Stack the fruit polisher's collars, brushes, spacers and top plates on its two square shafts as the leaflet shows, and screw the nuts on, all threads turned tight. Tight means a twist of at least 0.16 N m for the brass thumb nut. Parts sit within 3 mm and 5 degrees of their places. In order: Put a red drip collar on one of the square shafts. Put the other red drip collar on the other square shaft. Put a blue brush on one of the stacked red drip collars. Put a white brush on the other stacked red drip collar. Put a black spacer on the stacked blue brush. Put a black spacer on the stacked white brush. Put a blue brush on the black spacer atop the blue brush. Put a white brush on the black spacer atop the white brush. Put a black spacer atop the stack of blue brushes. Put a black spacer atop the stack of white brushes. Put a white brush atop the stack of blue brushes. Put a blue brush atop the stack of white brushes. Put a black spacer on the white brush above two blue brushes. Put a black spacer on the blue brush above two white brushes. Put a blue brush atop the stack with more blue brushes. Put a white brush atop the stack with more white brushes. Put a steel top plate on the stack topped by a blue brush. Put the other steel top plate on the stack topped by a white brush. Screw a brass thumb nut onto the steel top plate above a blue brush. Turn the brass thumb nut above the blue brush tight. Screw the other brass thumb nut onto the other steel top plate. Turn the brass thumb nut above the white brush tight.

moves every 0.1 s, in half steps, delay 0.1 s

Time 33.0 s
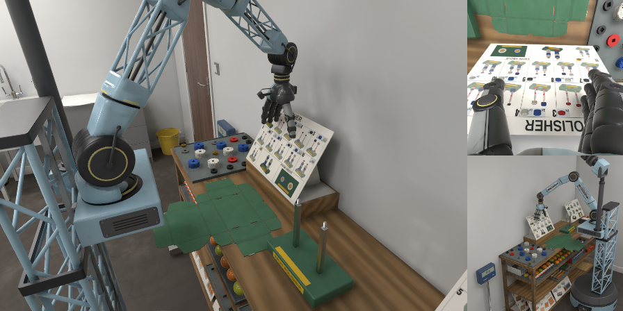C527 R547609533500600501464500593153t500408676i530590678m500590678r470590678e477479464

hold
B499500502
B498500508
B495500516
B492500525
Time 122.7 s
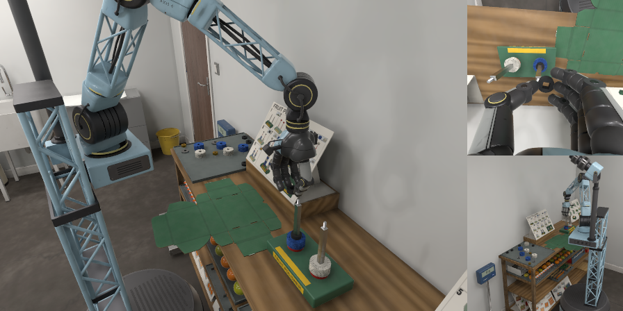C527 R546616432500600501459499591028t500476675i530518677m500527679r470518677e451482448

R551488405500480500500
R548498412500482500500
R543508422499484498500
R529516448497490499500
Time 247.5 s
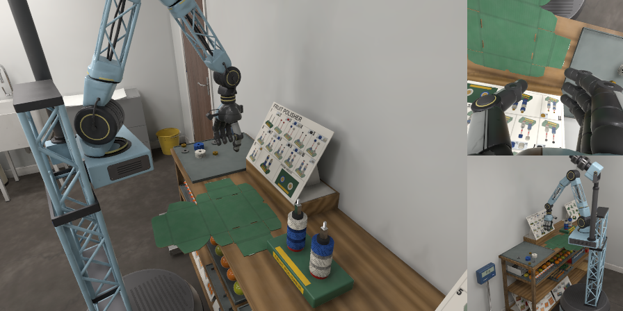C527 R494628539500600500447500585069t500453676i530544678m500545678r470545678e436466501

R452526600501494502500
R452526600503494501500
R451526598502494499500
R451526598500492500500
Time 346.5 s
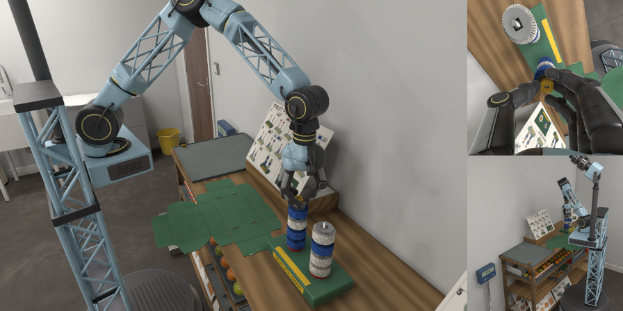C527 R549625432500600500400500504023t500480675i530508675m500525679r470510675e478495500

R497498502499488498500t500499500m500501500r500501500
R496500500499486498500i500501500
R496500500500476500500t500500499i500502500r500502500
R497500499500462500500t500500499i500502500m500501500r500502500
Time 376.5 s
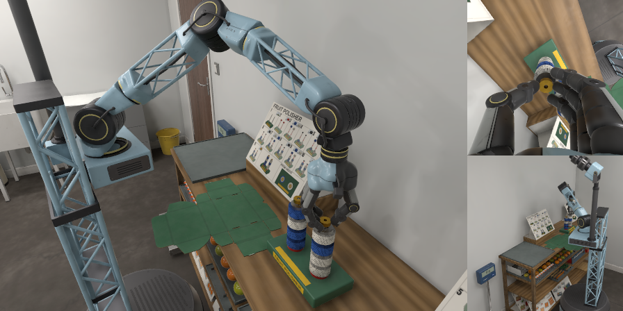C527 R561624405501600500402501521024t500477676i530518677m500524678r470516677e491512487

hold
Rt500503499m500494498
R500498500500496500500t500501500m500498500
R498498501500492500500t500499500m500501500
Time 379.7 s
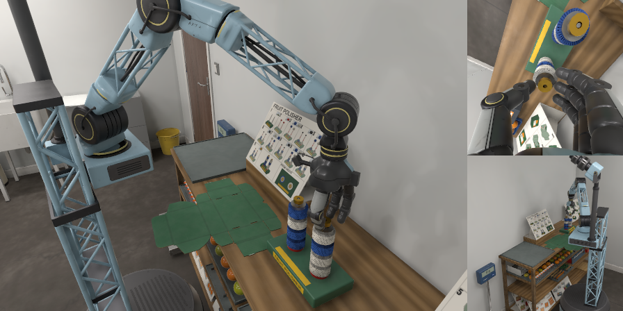C527 R560623405500600499560501580035t500470676i530527678m500528678r470528678e468497446

R498500501501404502500
R498498501503404501500
R500500500502406499500
R499500498502406499500
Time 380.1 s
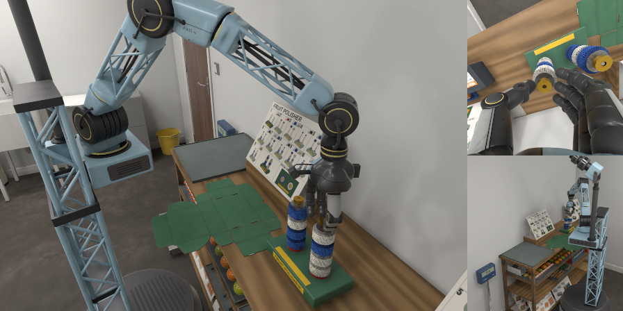C527 R560623405500600500484500599035t500470676i530527678m500528678r470528678e463498436

R500500500500410500500
R500500500500444500500
R499500503500480500500
hold
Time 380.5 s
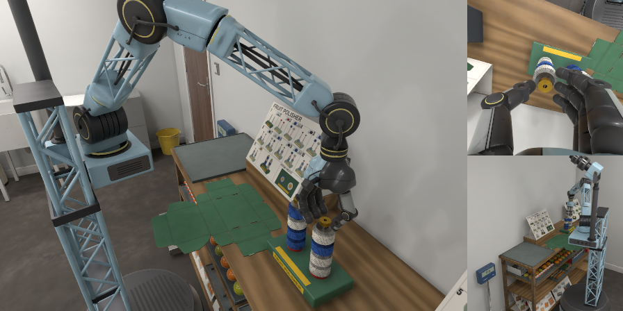C527 R560623405500600500438500579035t500470676i530527678m500528678r470528678e461499432

hold
R501500497500504500500t500502500i500499500m500498500r500499500
R501500497500506500500t500505500i500495500m500494500r500495500
R502500499500512500500t500508500i500492500m500491500r500492500
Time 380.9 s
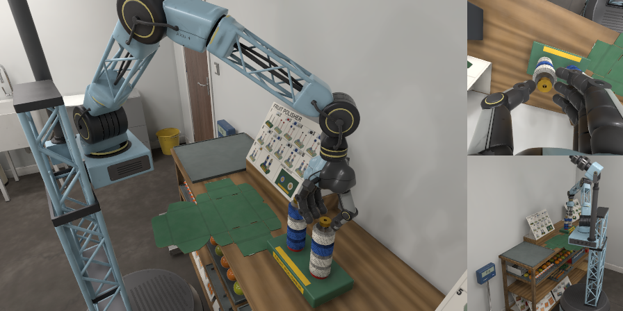C527 R560623405500600500438500579034t500471676i530527678m500527678r470527678e462499432

R502500499500518500500t500510500i500494500m500495500r500490500
R502500499500532500500t500505500i500495500m500500499r500495500
R500500500500550500500t500501500i500499500m500497499r500499500
R500500500500572500500t500509496i500496498m500491497r500497498
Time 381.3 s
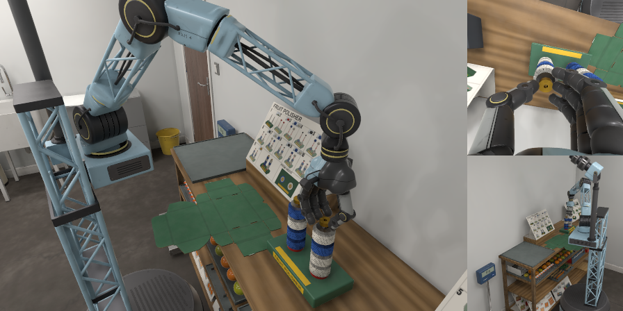C527 R560623405500600500450500586025t500477676i530520678m500525679r470518678e462499434

R499500498500586500500t500518492i500492497m500486496r500492497
R497500499499592498500t500526488i500488496m500483495r500488496
R497498499497594499500t500524489i500491497
R498498504498594501500t500523490i500494498m500479494r500494498
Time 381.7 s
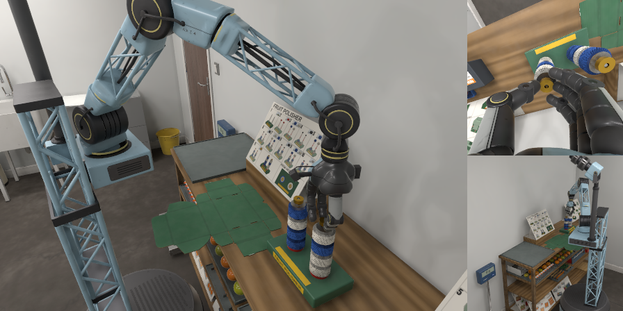C527 R560623404500600500507500600022t500480675i530513675m500525678r470512675e465498439

R499500506500594500500t500521491m500477493
R499498506500594500500t500520492i500499500m500478493r500499500
R499498506498594501500t500518492m500479493r500501500
R500500507498594501500t500516493i500502501m500480494r500502501
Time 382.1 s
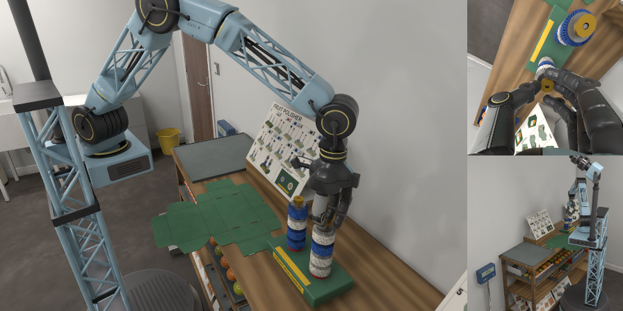C527 R560623404500600500570499572022t500481675i530507673m500526679r470506674e468497446

R500500507498594501500t500515494m500481494r500503501
R502500506498594501500t500514494i500503501
R502500506498594501500t500513495m500482495r500502501
R502500506500594500500i500502501
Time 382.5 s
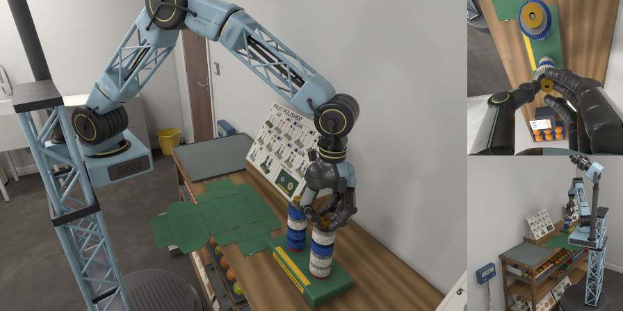C527 R559623405500600500599500510022t500480675i530509674m500525679r470509674e472496454

R503500505500594500500
R503500505498594501500
R503500505498594501500m500483495r500501500
R503500505500594500500t500513495
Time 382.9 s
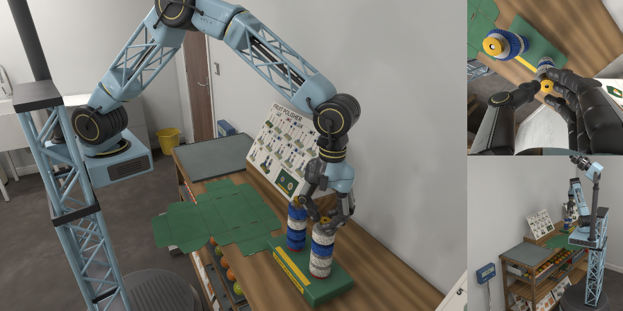C527 R559623406500600500577500437022t500480676i530510675m500525679r470510675e477498464

R504500502500594500500
R504500502500594500500t500512495i500501500
R504500502500594500500
R504500502500594500500
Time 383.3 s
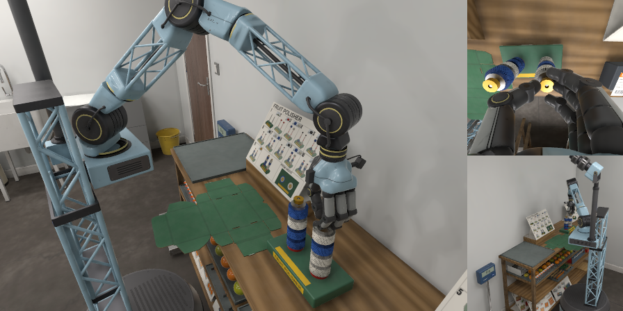C527 R560623406500600500527500404022t500480676i530511675m500525679r470510675e480500469

R503500501500594500500t500514495i500499500
R503500501500594500500
R503500501500594500500
R502500499498596501500
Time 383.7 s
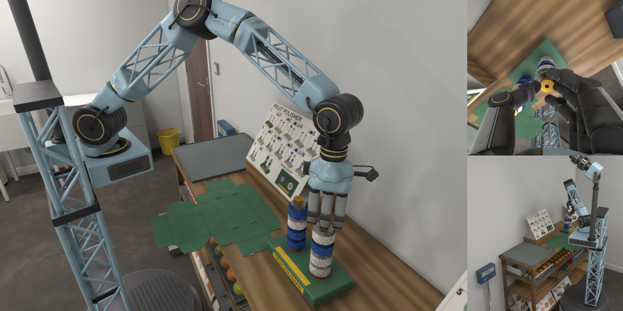C527 R560623406500600501459501409022t500480676i530511675m500526679r470510675e484503475

R502502499498596501500t500512495
R502502499500594500500t500511496i500501501
R501500497500594500500m500484496
R499500498500594500500t500510496m500483495r500501501
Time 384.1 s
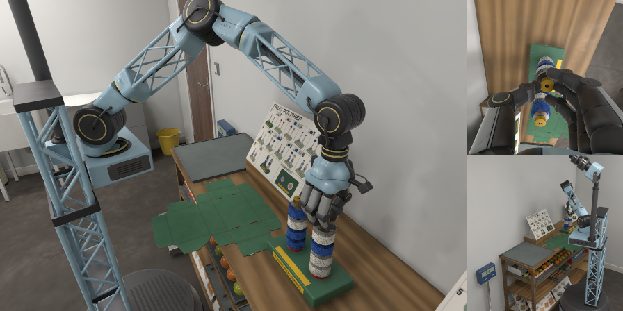C527 R561624406500600500406500465022t500480676i530511676m500526679r470510675e489508483

R499500498500584500500i500501500
R499502498500552500500t500510496m500484495
Rt500510496i500501500
hold
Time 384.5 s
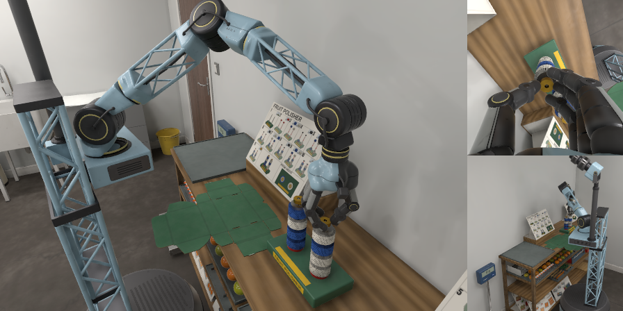C527 R561624405500600500401500513022t500480676i530512676m500525679r470511676e491511487

hold
R498500501500496500500t500507498m500489497
R498500501500494500500t500502499m500497499
R496500500500490500500t500499500m500501500
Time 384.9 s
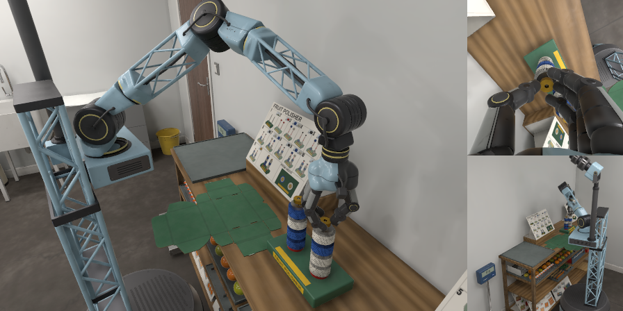C527 R561624405500600500401500512023t500479676i530512676m500525679r470511676e491511487

R496500500500486500500i500501500r500501500
R496500500500476500500i500502500m500501500r500502500
R497500502500464500500t500500499i500502500m500502500
R497500502500440500500t500498499i500504500m500504500r500504500
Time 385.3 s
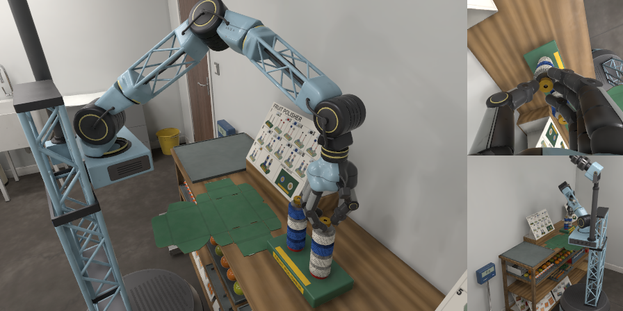C527 R560624405500600500400500498027t500476676i530513676m500526679r470513676e490510485

R497500499500420500500t500494499i500510501m500506499r500511501
R497500499502408499500t500493499i500511501m500504499r500512501
R500500500502406499500t500494499i500510501m500501499r500510501
R499500498500408500500t500498500i500506501m500498500r500506501
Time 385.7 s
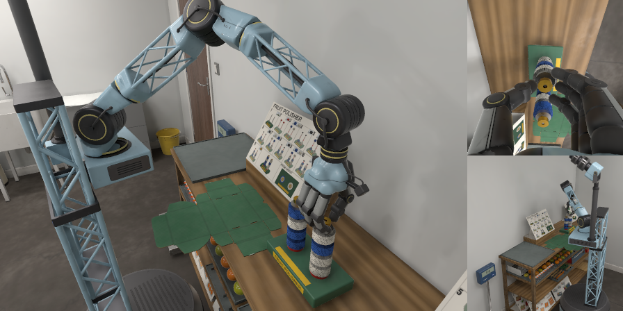C527 R560624405500600500413500450036t500471676i530521677m500531679r470521677e487506481

R500498500500408500500m500497500
R500498500500406500500t500501501
R500500500500404500500
R500500500502404499500t500501500
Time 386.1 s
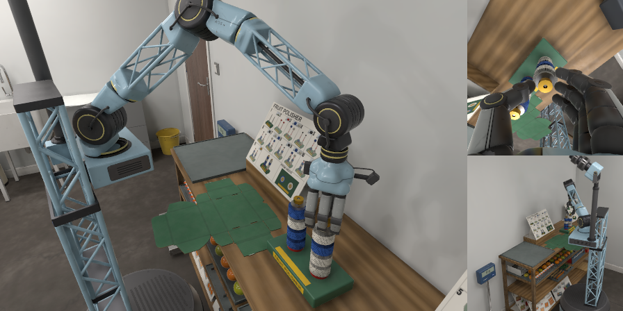C527 R560624405500600500465500406036t500469676i530527678m500529678r470527678e483503474

R500498500502404499500
R500498500501404502500
R501500502501406502500
R501500502500406500500
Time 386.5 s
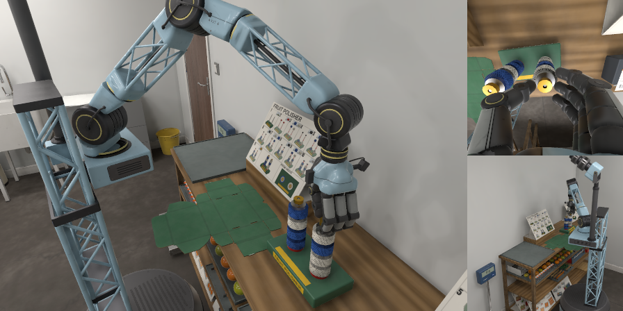C527 R560624405499600500543500410035t500470676i530527678m500528678r470527678e479500465

R500498500502404499500
R500498500502404499500
R500500500500404500500
R500500500500404500500
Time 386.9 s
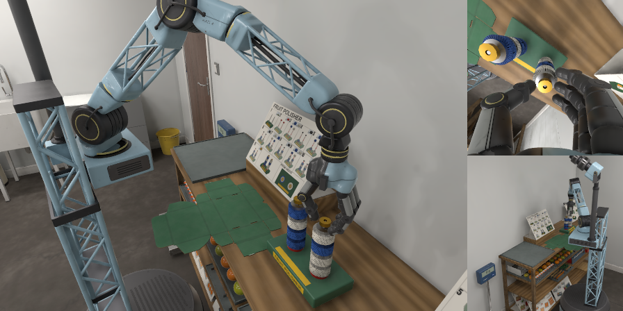C527 R561624405500600500592500460035t500470676i530527678m500528678r470527678e475498458

R498498501501406502500
R498500501503406501500
R500500500502404499500
R500500500500404500500
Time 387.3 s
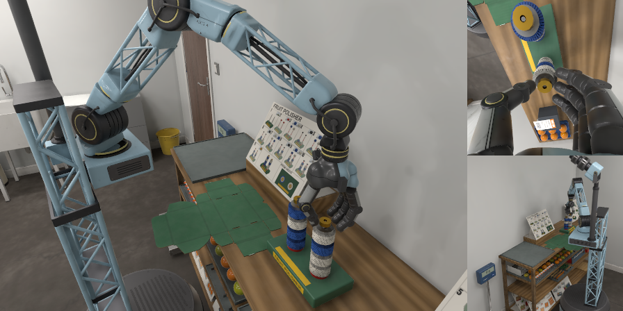C527 R560624406500600500596500529035t500470676i530527678m500528678r470527678e471497451

R498498501500406500500
R498500501500406500500
R499500498502404499500
R500500500503404501500
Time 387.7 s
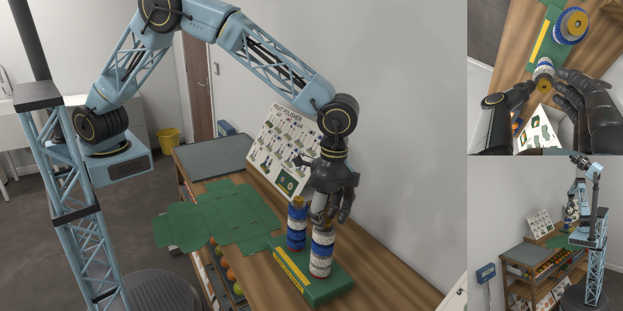C527 R560623406500600499561501579035t500470676i530527678m500528678r470527678e468497446

R500500500501404502500
R499500503500404500500
R498500501502406499500
R497500499502406499500
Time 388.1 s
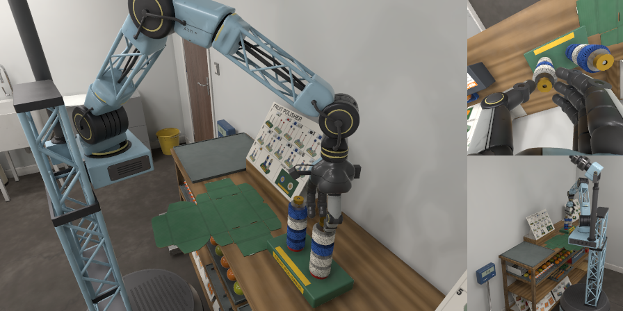C527 R560623406500600500485500599035t500470676i530527678m500528678r470527678e464498437

R499500498500410500500
R501500502500440500500
R501500502500476500500
hold
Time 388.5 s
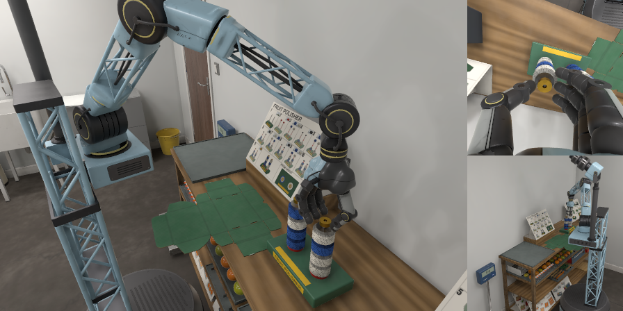C527 R560623406500600500439500579035t500470676i530527678m500528678r470527678e462499432

hold
R500500500500504500500t500501500i500499500m500498499r500499500
R500500500500508500500t500504500i500496500m500494499r500496500
R500500500500512500500t500508500i500493500m500491500r500492500
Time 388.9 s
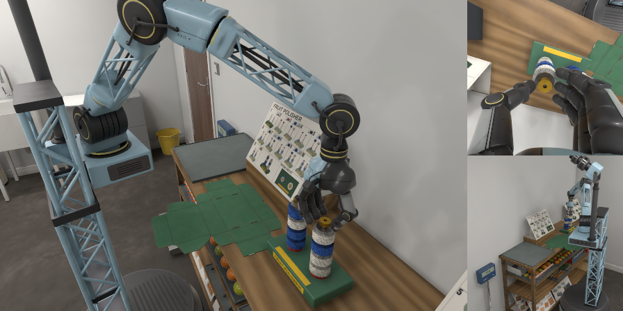C527 R560624405500600500438500578035t500470676i530527678m500528678r470527678e462499432

R501498497500518500500t500510500i500491500m500490500r500491500
R501498497500532500500t500505498i500498499m500499499r500498499
R501500497500550500500t500513495i500496498m500494497r500496498
R499500498500570500500t500521489i500493496m500487494r500493496
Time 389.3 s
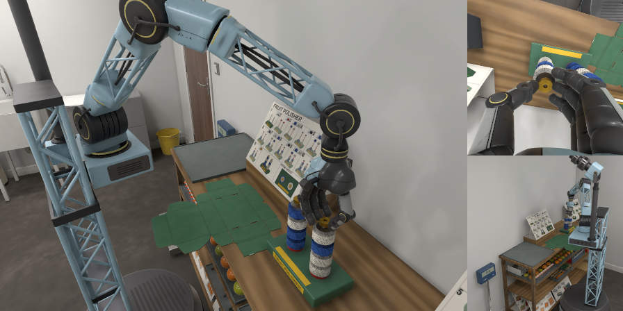C527 R560624405500600500454500589025t500476676i530520677m500524678r470519677e463499434

R497498499499586498500t500521490i500492497m500485495r500492497
R496498500497594499500t500522491i500491498m500482495r500491498
R497496502498596501500t500520492i500495499m500481494r500495499
R498498504500594500500i500496499m500479493
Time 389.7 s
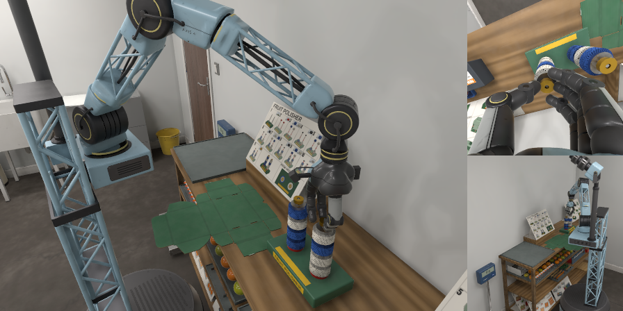C527 R560624404500600500516500599022t500480674i530511674m500526678r470510674e466498441

R497498507500594500500t500520491m500478493r500498499
R497498507498594501500i500498500r500498500
R499498506498594501500
R499498506498594501500
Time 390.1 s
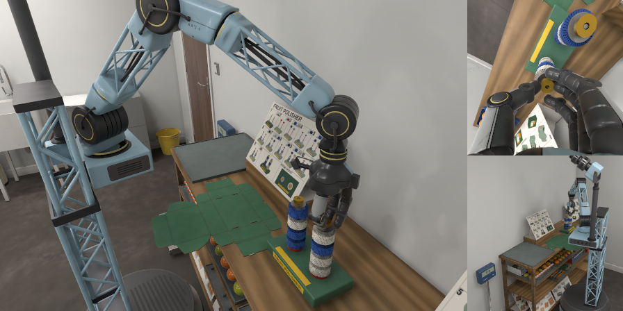C527 R560624404500600500570500572022t500481674i530508673m500526678r470508673e469497446

R500498507498594501500
R502498506498594501500t500520492i500499500m500477493r500499500
R502498506498596501500
R502498506498596501500
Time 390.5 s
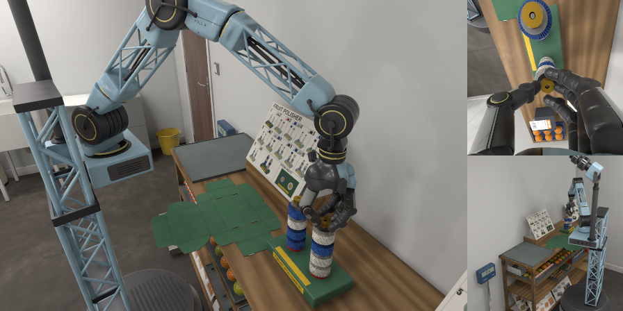C527 R559624405500600500599500511022t500481674i530507674m500526678r470507674e472497454

R503498505500594500500
R503498505500594500500t500519492
R505500504500594500500t500517493i500501501r500501501
R505500504498594501500t500516494m500478494
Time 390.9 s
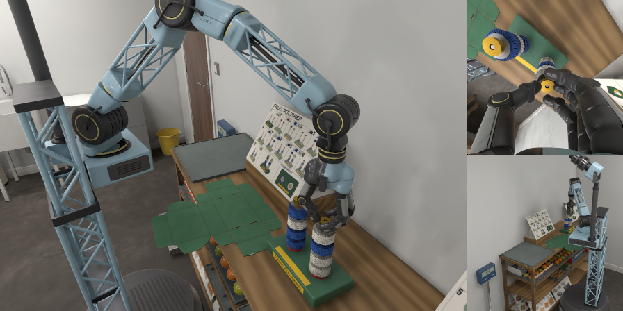C527 R559624406500600500577500437022t500481675i530507674m500526679r470507674e477498463

R504498502498594501500t500516494i500502501r500502501
R504500502500594500500t500515494m500479493
R504500502500594500500t500514495i500502501m500482495r500502501
R503500501500594500500t500512496i500503501m500484495r500503501
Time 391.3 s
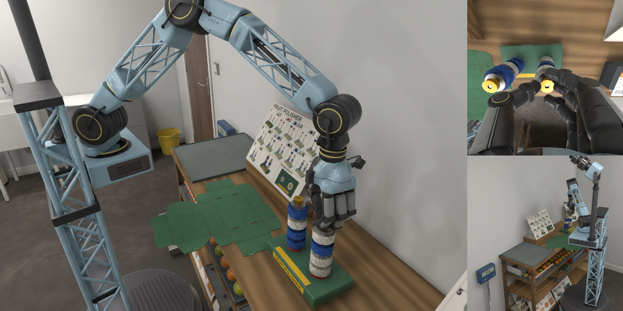C527 R560624406500600500519500402022t500480675i530508675m500526679r470508675e481500471

R503500501500594500500t500511496
R503500501500594500500t500510496
R502500499500594500500i500502500m500482494r500502500
R502500499500596500500t500509496
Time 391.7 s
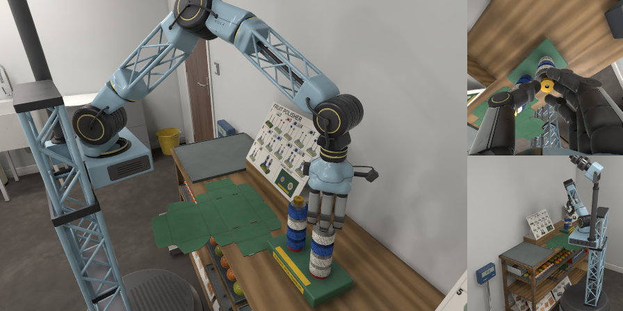C527 R560624406500600500451500413023t500480676i530511675m500526679r470511676e485504477

R502502499500596500500t500510496
R502500499500594500500t500512495i500499500m500482494r500499500
R501500497500594500500t500515494i500498499m500480493r500498499
R501500497500594500500i500497499r500497499
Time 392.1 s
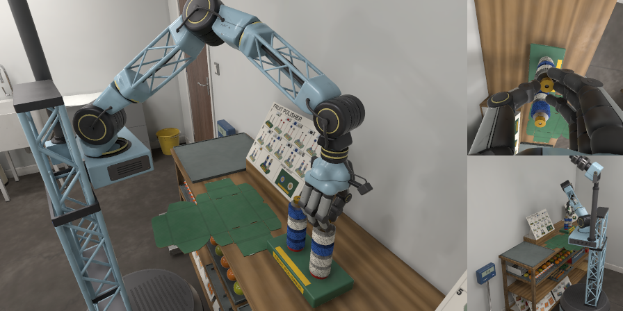C527 R561624406500600500410501457023t500480676i530512675m500525679r470512675e488507482

R499500498500584500500
R499500498500552500500i500499500
hold
R498500501
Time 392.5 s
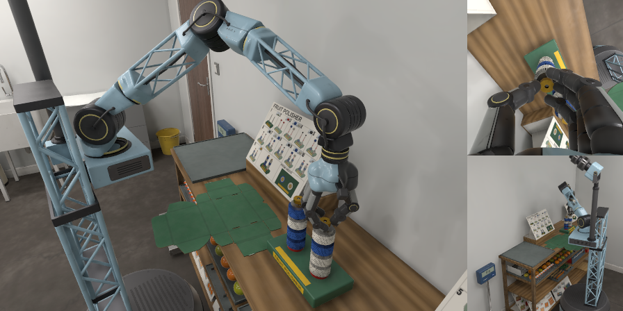C527 R561624405501600501401501513022t500480676i530510674m500525679r470509675e491511486

hold
Rt500510496m500486496
R498500501500496500500t500503499m500496499
R497500502500494500500t500499500m500501500
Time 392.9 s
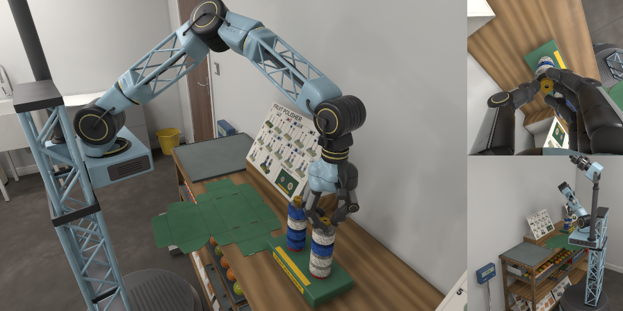C527 R561624405501600500401500513023t500479676i530510675m500525679r470509675e491511487

R497500502500490500500i500501500r500501500
R497500502500484500500i500502500m500501500r500502500
R497500502500474500500t500500499m500501500
R497500502500462500500t500498499i500504500m500504500r500504500
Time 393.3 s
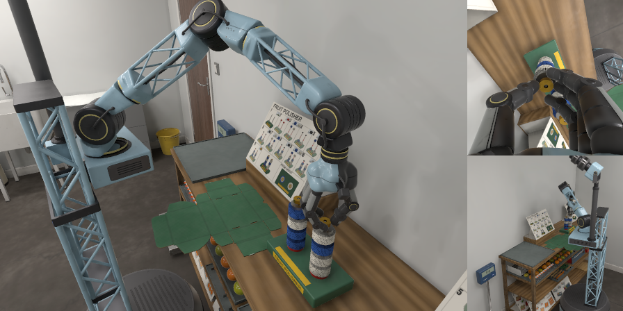C527 R561624405500600500400500504027t500477676i530511675m500526679r470510675e491511486

R496500500500438500500t500494500i500511502m500506500r500512502
R497500499500418500500t500493500i500513503m500504500r500514503
R499500498500410500500t500493500i500511503m500501499r500512503
R500498500500408500500t500497500i500507502m500498499
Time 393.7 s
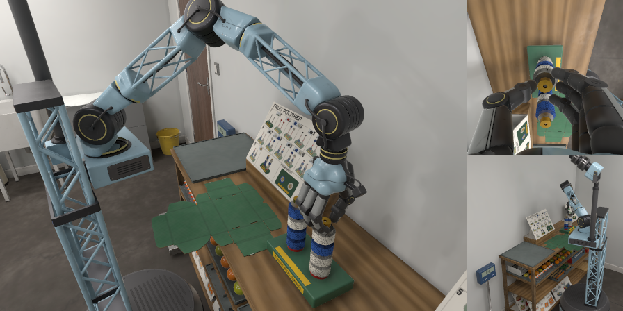C527 R560624405500600500410500456037t500471676i530522677m500531679r470522677e488507482

R500498500500408500500t500500499m500497499r500504501
R499498498502406499500t500501500i500502500
R500500500502406499500t500501500i500502500m500498500
R500500500500406500500
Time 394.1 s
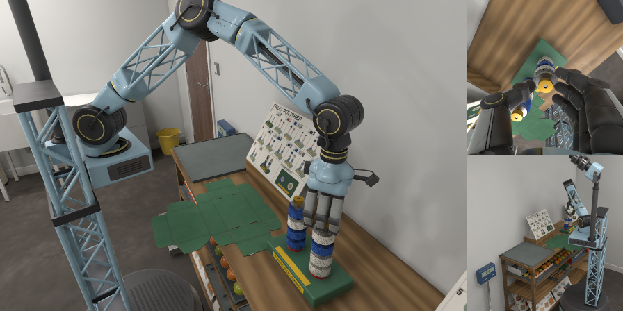C527 R560624405500600500467500406036t500470676i530527678m500528678r470527678e483503474

R500498500500404500500
R500498500500404500500
R500500500501404502500
R500500500501404502500
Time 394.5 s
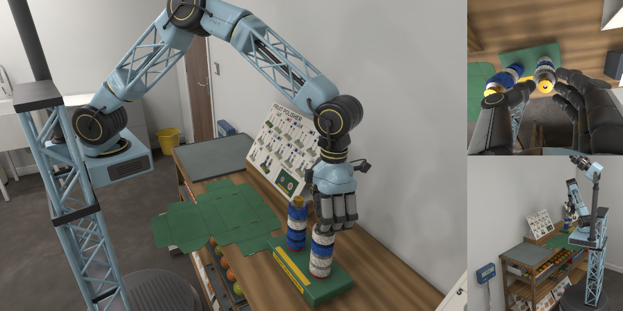C527 R560624405499600500537500407035t500470676i530528678m500528678r470527678e480500467

R500498500502406499500
R500498500502406499500
R498500501500404500500
R501502502500404500500
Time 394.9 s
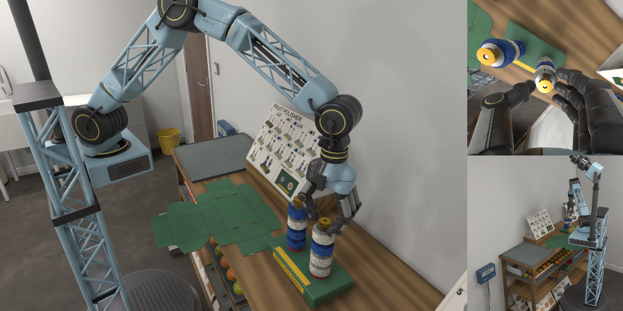C527 R560624405500600500584500446035t500470676i530528678m500528678r470527678e477498461

R500500500501404502500
R499498498503406501500
R498498501502406499500
R499498503502404499500
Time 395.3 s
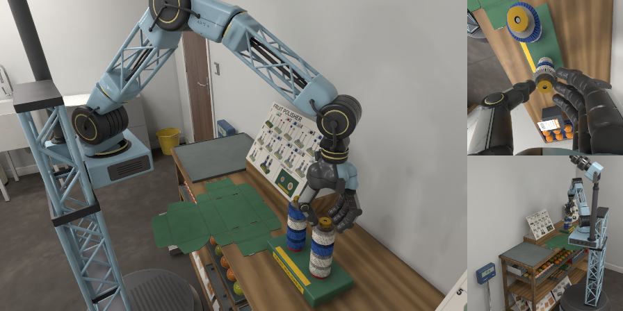C527 R560624405500600500599500513035t500470676i530528678m500528678r470527678e473497454

R499500503500404500500
R500502500500404500500
R500500500500406500500
R497498499500406500500
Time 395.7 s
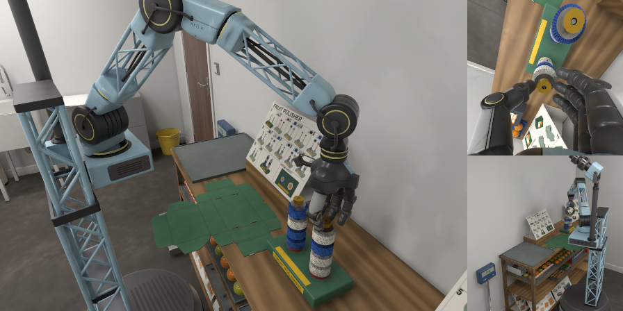C527 R560624406500600499559501580035t500470676i530528678m500528678r470527678e468497446

R498500501501404502500
R500500500503404501500
R500500500502404499500
R499500498502406499500
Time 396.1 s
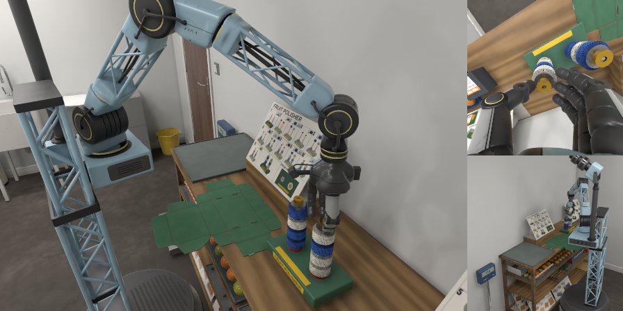C527 R560624406500600500501500600035t500470676i530528678m500528678r470527678e466498440

R498500501500406500500
R500500500500412500500
R500500500500444500500
R500500500500478500500
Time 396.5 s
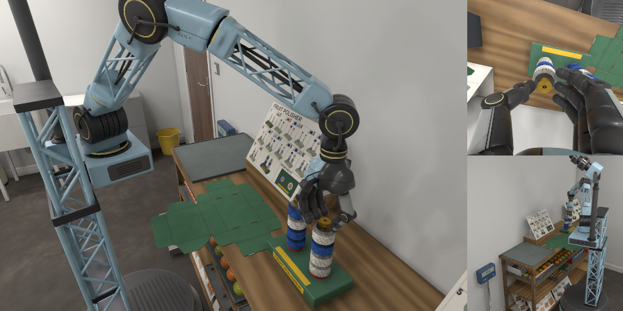C527 R560624406500600500440500580035t500470676i530528678m500528678r470527678e462499433

hold
hold
R500498500500506500500t500501500i500498500m500498500r500498500
R500498500500508500500t500505500i500495500m500495500r500495500
